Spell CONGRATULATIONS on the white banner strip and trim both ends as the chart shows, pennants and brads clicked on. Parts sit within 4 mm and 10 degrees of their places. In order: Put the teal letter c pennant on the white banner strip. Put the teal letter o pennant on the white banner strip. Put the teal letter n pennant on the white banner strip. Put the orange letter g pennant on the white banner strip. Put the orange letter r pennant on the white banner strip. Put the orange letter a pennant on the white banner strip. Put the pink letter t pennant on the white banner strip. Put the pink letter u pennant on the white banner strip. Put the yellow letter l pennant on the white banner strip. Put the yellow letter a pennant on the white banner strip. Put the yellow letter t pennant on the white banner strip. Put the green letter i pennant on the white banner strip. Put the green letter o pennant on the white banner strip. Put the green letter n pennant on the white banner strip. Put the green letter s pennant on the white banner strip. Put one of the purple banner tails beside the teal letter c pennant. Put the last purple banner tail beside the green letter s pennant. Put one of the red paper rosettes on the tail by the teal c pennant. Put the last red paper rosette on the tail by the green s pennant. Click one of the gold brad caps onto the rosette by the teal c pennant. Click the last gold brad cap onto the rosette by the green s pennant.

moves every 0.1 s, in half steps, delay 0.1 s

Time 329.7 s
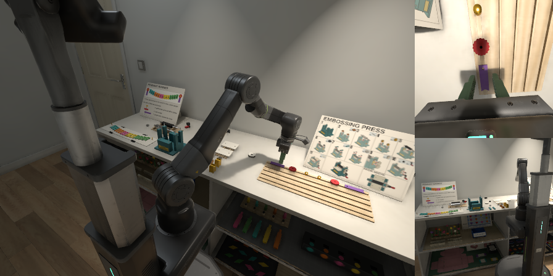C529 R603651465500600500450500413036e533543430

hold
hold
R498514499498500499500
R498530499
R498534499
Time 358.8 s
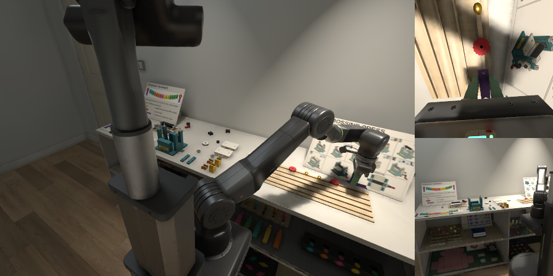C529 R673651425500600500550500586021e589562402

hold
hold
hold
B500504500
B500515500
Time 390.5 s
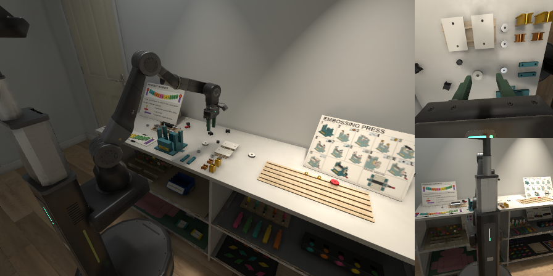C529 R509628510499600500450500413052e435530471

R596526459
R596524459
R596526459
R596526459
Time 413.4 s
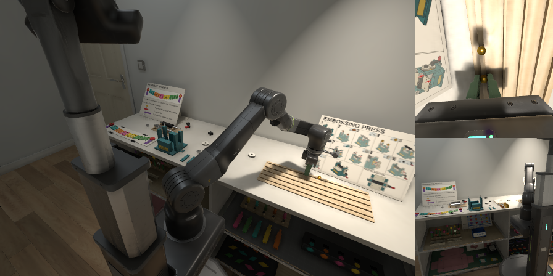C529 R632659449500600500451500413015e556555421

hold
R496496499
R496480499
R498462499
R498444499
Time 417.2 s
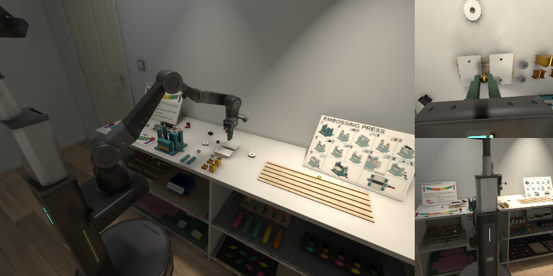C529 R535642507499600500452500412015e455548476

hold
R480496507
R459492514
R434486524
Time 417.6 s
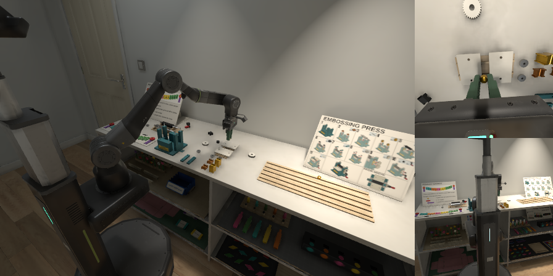C529 R533642508499600500452500412015e455548476

R413484530
R401484538
R396484538500500500500
R396484538
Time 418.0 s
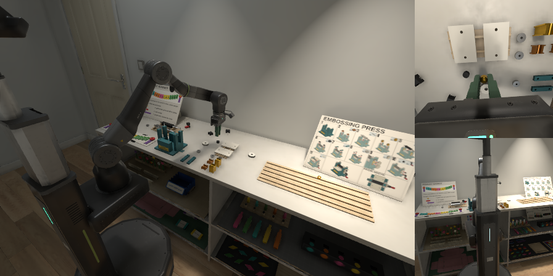C529 R514639516500600500452500412015e443539477

R396484538
R396486540
R395486542
R397488543
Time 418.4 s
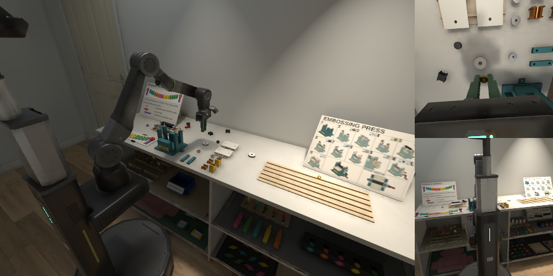C529 R491636525500600500452500412015e429530478

R397490545
R398494547
R400494548500502500500
R402496548
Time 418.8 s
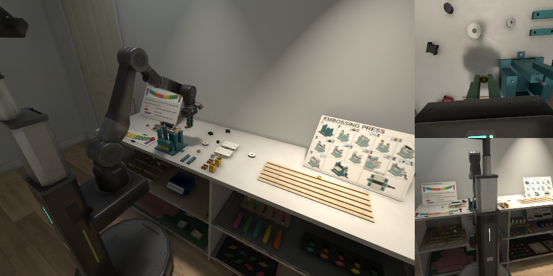C529 R469635535500600500452500412015e417526479

R402498550
R401498552
R402500550
R401502546
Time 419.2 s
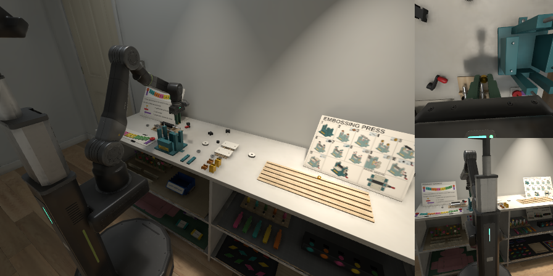C529 R448635546501600499451500413015e406524482

R399504543501500502500
R398504541
R396506538
R396508538
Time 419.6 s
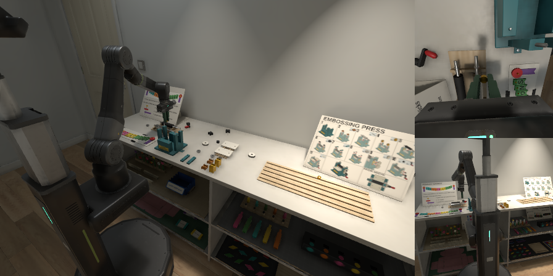C529 R425636556500600500451500413015e397525485

R397510537
R396510532500502500500
R395510530
R395512530
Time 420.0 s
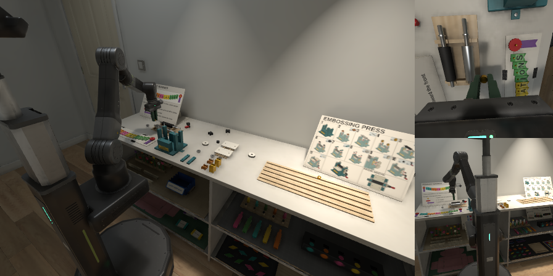C529 R402638564501600499450500413015e387527489

R395512528501500502500
R395512528
R395510528
R395512528
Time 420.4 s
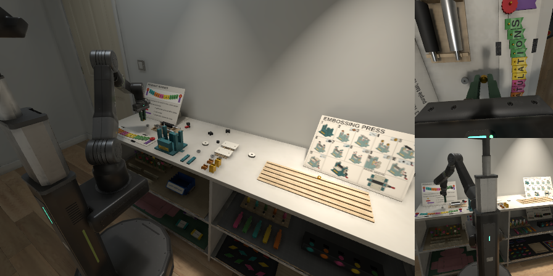C529 R379641571500600499450500413015e376530494

R395512528
R395512528
R397512528
R397514528
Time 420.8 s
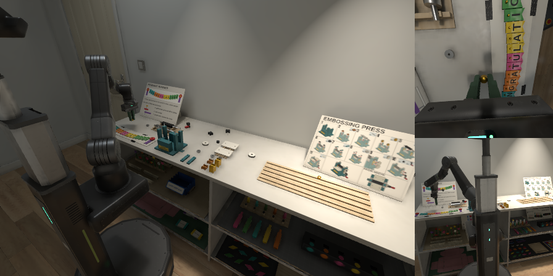C529 R356644578500600499450500413015e365536499

R395514528
R395512528
R398512526
R400512527
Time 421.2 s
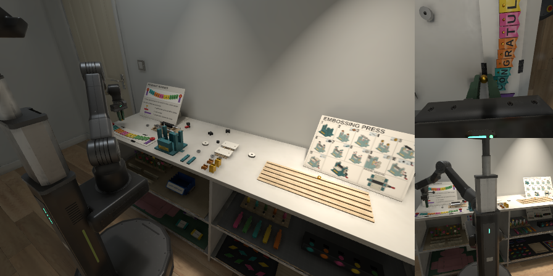C529 R333648584500600499450500413015e353545504

R406512525
R429510518
R451506512
R476500506
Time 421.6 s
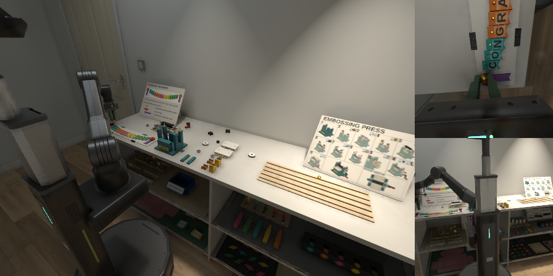C529 R315650589500600500450500413015e342555508

hold
hold
hold
hold
hold
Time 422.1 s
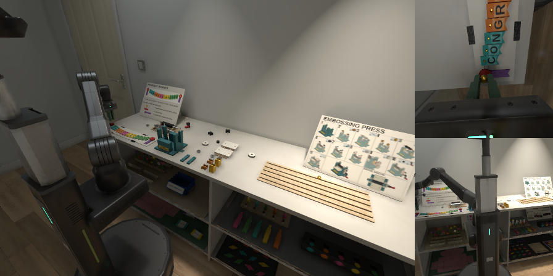C529 R313651590500600500450500413015e341557508

R503498497
R505498495
hold
hold
hold
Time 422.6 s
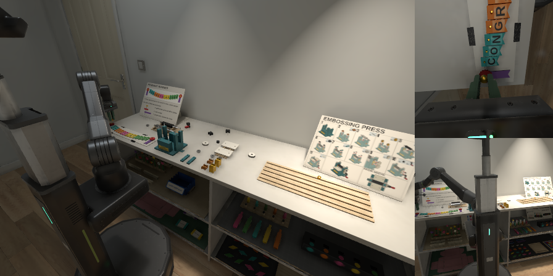C529 R313651590500600500450500413015e341557508

R491504502500502500500
R482510504
R483518502
R489520501
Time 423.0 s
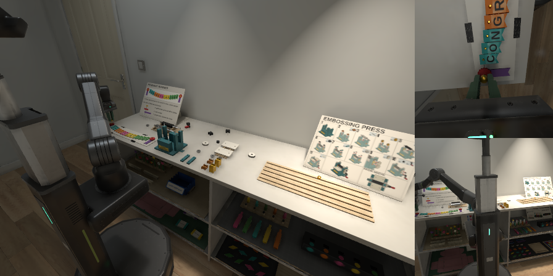C529 R311652590500600499450500414015e340559509

R496520501
R498516499
R501516498
R501520496
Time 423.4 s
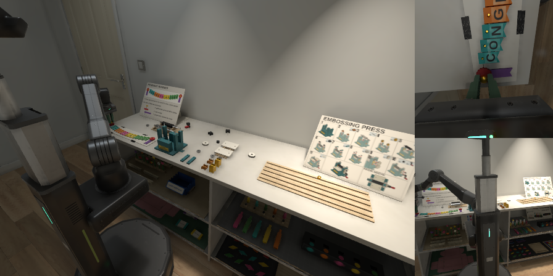C529 R310657591500600500449500414015e338562510

R501522498
R501522498
R501512498
R501498498
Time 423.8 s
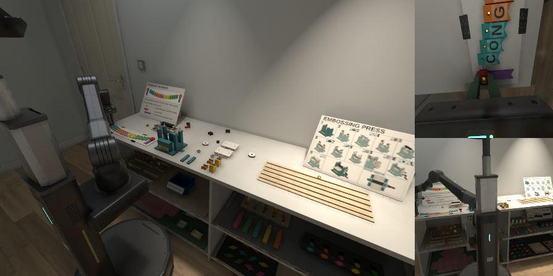C529 R310659591500600500449500414015e338563511

R501494498
R501492498
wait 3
R501496498
R501498498500500500513
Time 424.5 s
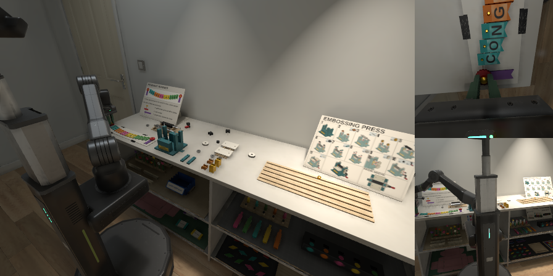C529 R310659591500600500449500414015e338562511

hold
R501500498
hold
hold
hold
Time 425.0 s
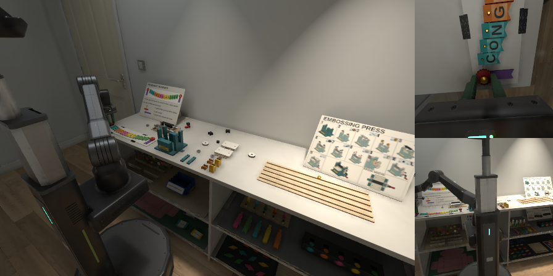C529 R310659591500600500449500414028e338563511

R501496498
R505482497
R512464493
R538450483
R563444473
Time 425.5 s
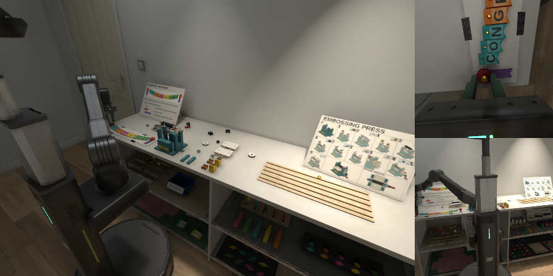C529 R311655590500600499449500414028e339560510

R582448466
R591456462500500500503
R598464460
R598470460
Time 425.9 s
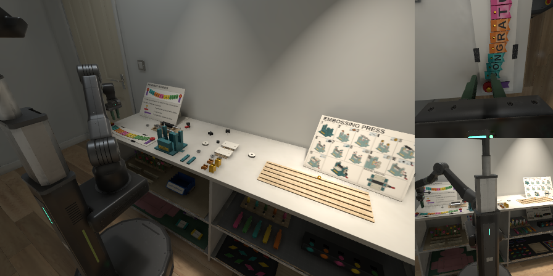C529 R327645584500600500449500414028e349546503

R598472460501500498500
R598472458
R598472458
R600472461
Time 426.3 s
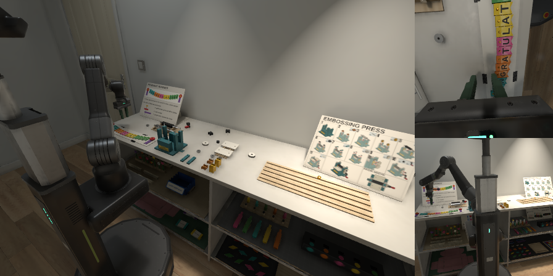C529 R349639575500600500449500414031e361534495

R600472461
R598472458
R598472458
R598472460
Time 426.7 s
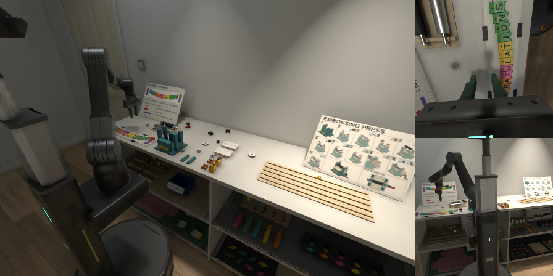C529 R370633567500600500449500414031e372526487

R598474460
R598474460
R600472461
R600472459
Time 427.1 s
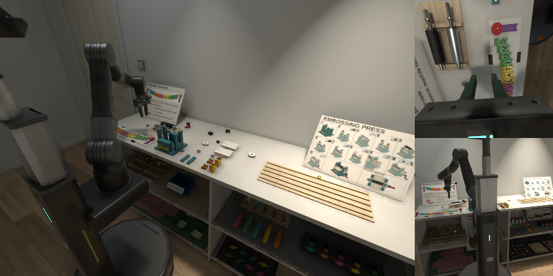C529 R392627559500600500449500414031e382521479

R598474458
R598476458
R600476461500498500500
R600480461
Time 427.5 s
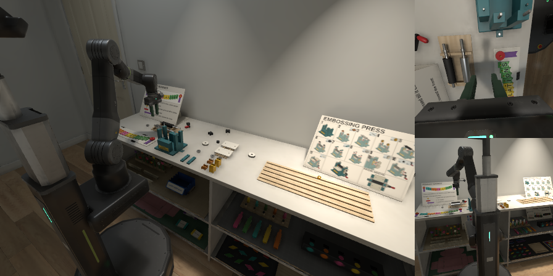C529 R413622550500600500449500414031e390518473

R600484459
R600486459
R600494459
R600502459499500498500
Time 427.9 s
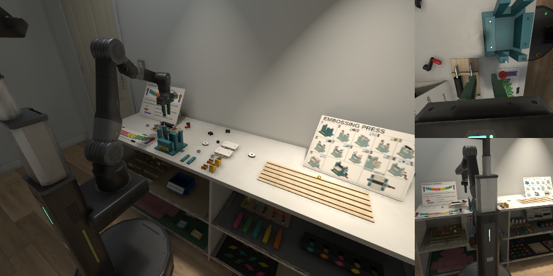C529 R436618541499600500450500413031e397517469

R600510461
R600514461
R598518460
R598518458
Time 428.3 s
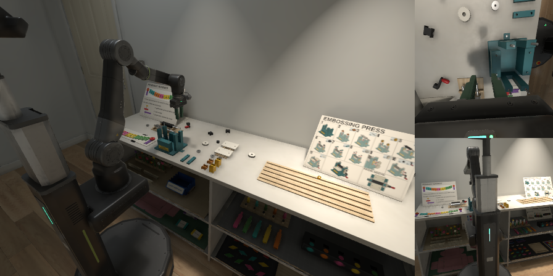C529 R458620533500600500450500413031e406519469

R598520460
R598522460
R598522460
R596522459
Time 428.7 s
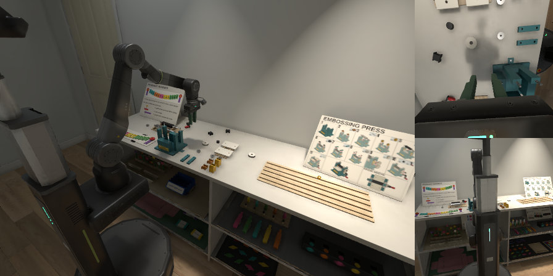C529 R480625524500600500450500413031e417523471

R596522459
R598522460
R598522460
R595524461
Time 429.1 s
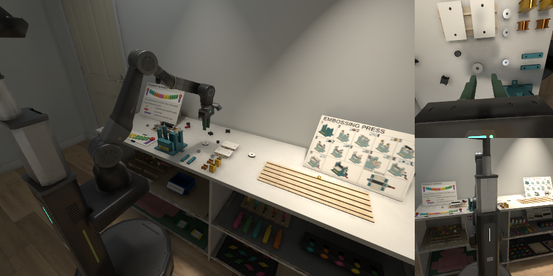C529 R501630516500600500450500413031e431529473

R595522461
R596522459
R596522459
R595522461
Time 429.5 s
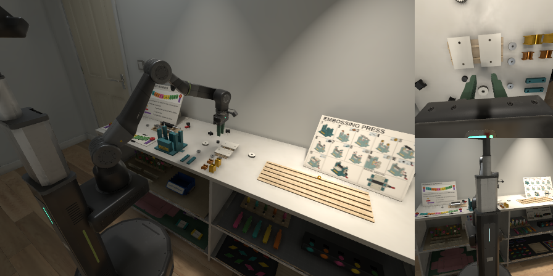C529 R523635507500600500450500413031e446538473

R593522463
R584520465
R563514473
R542508482
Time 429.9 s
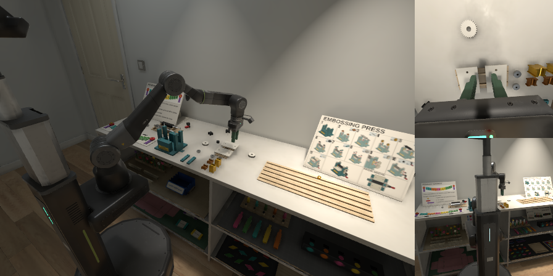C529 R544641499499600500450500413031e460551472

R521502491
hold
hold
hold
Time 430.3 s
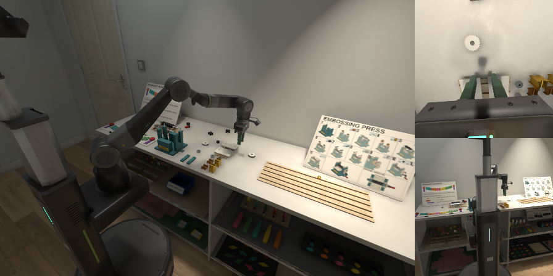C529 R550642497500600500450500413031e465556471

hold
R496498501
R494498500
hold
hold
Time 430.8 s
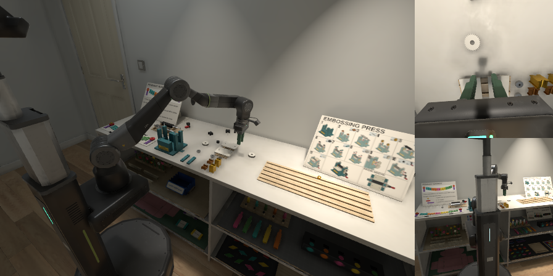C529 R549642497500600500450500413031e464556471

hold
B500498500
B500491500
B500482500
B500473499
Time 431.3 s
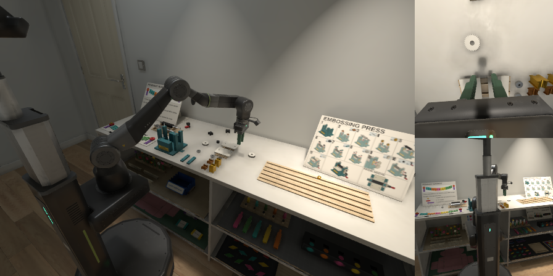C529 R550642496500600500450500413031e465555471

B500464499
B500456499
B500449499
B500443499
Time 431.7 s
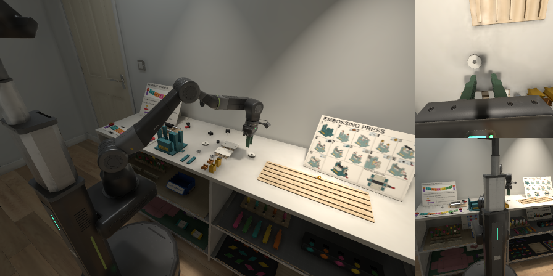C529 R564642488500600500450500413031e479556463

B500439499
B500435499
B500432499
B500431499
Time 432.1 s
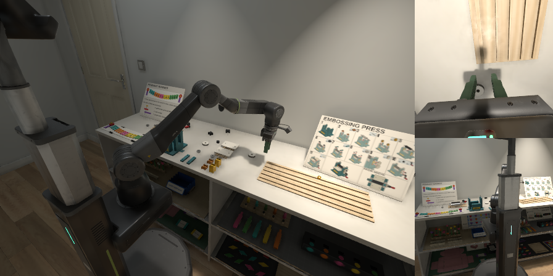C529 R587642474500600500450500414031e502556449

B500432499
B500434499
B500437499
B500441499
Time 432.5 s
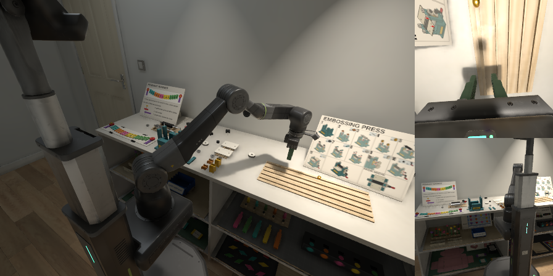C529 R613642459500600500449500414031e528555434

B500446499
B500453499
B500460499
B500469499
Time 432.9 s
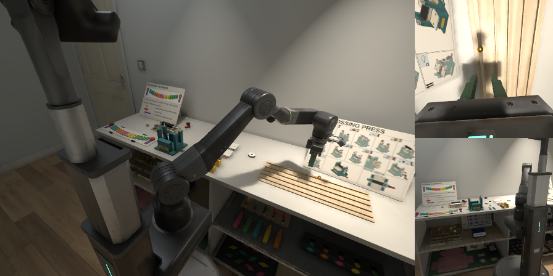C529 R634642446500600500449500414031e548555422

B500478500
B500487500
hold
hold
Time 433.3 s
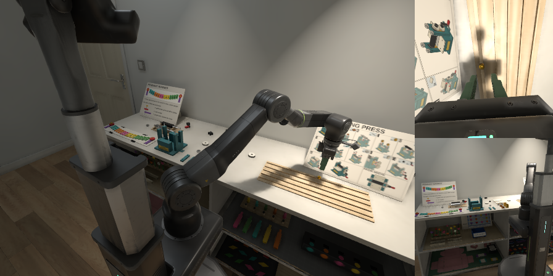C529 R643642441500600500449500414031e557555417

hold
hold
R500516500
R502536501
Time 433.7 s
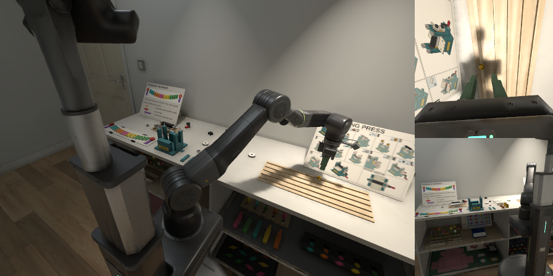C529 R643642441500600500449500414031e558555416

R506558502500498500500
R506568502
R503558503
R500538500
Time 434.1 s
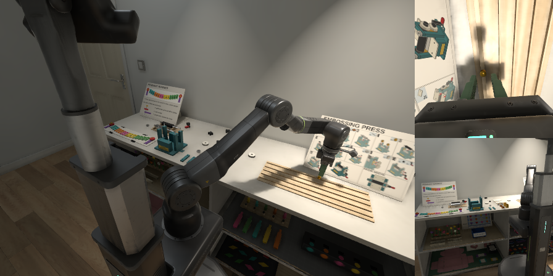C529 R644654441500600500450500413031e561561418

R498516499
R498502499
hold
R498498499500500500469
hold
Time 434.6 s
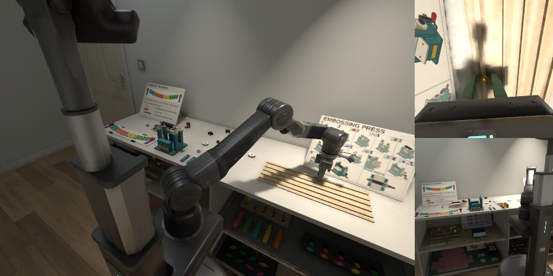C529 R645659441500600500450500413031e562564419

hold
hold
hold
hold
hold
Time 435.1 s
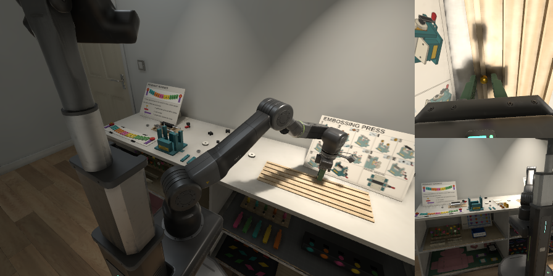C529 R645659441500600500450500413026e562564419

hold
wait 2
R498490499
R498476499
R496464499
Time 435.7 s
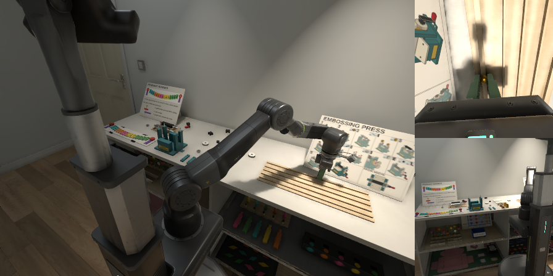C529 R645659441500600500450500413015e562564419

R496462499
R498472499
hold
R498496499
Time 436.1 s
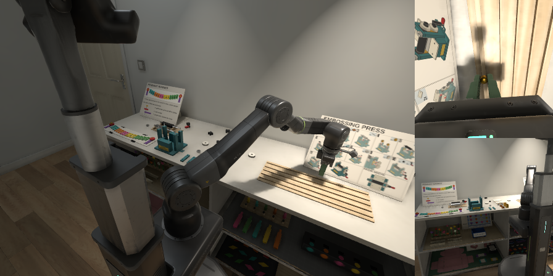C529 R645652441500600500450500413015e561561418

hold
hold
R484496498
R468492497
R450488509
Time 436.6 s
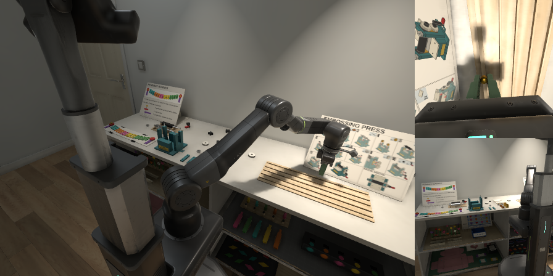C529 R644652441500600500450500413015e560560418

R435488526
R419486540
R406484547
R400482550
